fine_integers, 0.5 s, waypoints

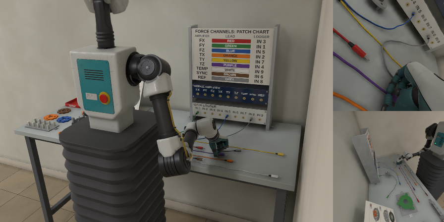R 322 -341 -3, -1 -20 -98, 100 -2 0, 0, tips 18 36 105, 19 52 107, 7 44 69, -9 40 61, -21 40 55. Base. Camera -923 -680 736, 84 41 -36, 42 -91 -5
32189,-34060,-318,21343,20962,-2211,0,1755,3644,10497,1912,5241,10695,663,4378,6886,-946,3998,6079,-2071,3995,5470,0,0,0

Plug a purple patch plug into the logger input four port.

32230,-34019,345,21351,20978,-2262,0,1787,4265,10205,2017,4543,10371,669,4384,6402,-1039,4088,5705,-2087,4034,5203,-10,2,2
